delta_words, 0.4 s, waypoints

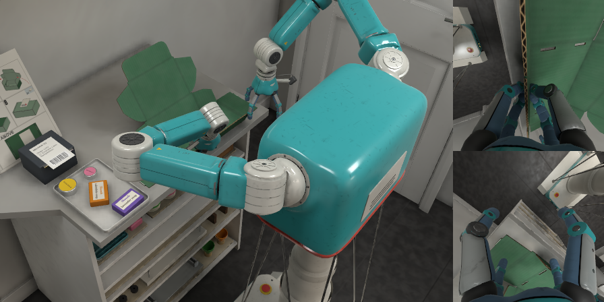R 159 1119 1353, 1 100 -1, -66 0 -75, 118, tips 0 -65 123, 66 0 123, 0 66 123, -66 0 123. L -37 1130 1160, -15 91 39, -99 -14 -5, 0, tips 0 7 122, 6 0 123, 0 -7 123, -8 0 122. Base. Camera 1164, 2 70 71, 100 -3 0

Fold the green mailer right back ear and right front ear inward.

R left 62 down 1 away 10 tipaway 0 open 1i500500500m500500500r500500500 L left 1 down 5 tipnear 1t500471476i462500461m500538461r536500464 B500500500
